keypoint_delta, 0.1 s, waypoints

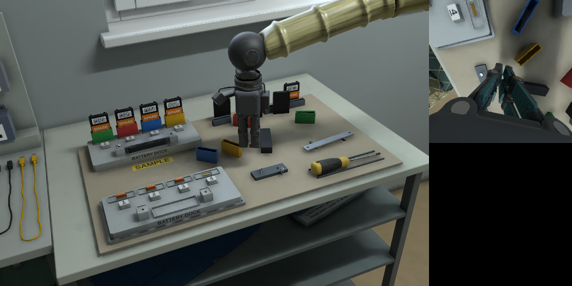R 58 579 918, 1 100 0, 14 0 99, 5. Base. Camera 667, -3 54 84, 100 5 0

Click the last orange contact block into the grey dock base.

R407501445504501505489501494 B500500500
